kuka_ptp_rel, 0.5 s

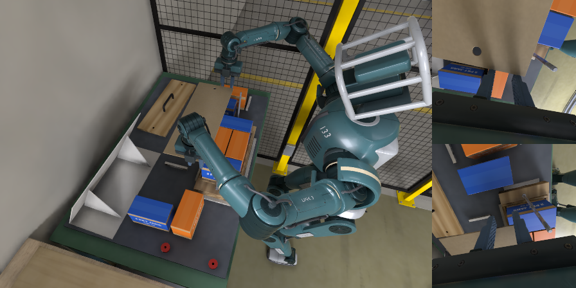R joints 119 38 -110 85 -67 90 -47, 510 -214 267, 1 2 -100, -100 0 -1, 30. L joints 117 41 -106 85 -68 91 -47, 509 216 267, 1 -6 -100, -100 0 -1, 30. Torso joints 369. Base. Camera 322 648 985, 16 -59 -79, -96 -28 1

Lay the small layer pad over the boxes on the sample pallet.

R: PTP_REL {A1 1.68, A2 2.65, A3 1.88, A4 2.42, A5 2.42, A6 1.21, A7 0.88}
L: PTP_REL {A1 2.04, A2 1.83, A3 1.39, A4 2.62, A5 1.51, A6 1.81, A7 1.46}
